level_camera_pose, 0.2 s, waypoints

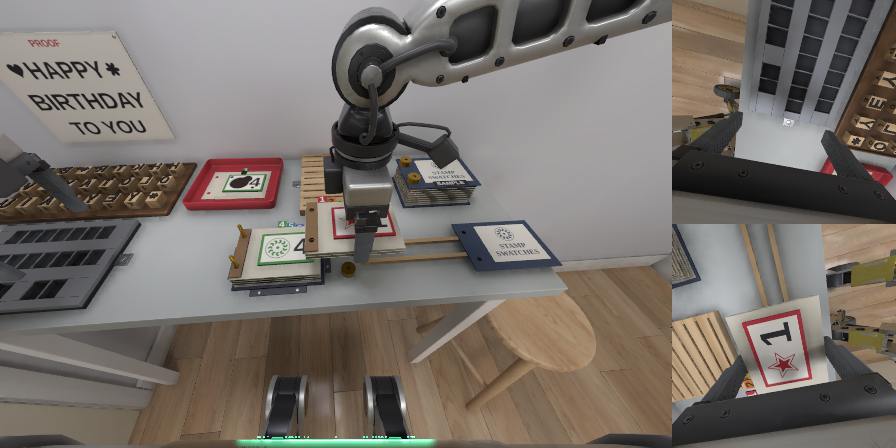R 31 258 226, 1 100 0, 7 0 -100, 100. L -404 242 195, 0 100 0, -7 0 100, 110. Base. Head 0 49. Camera 342, 0 75 66, 100 0 0
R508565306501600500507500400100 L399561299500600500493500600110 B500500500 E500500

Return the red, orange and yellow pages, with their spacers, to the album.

R487563305500600501507501400095 E499500
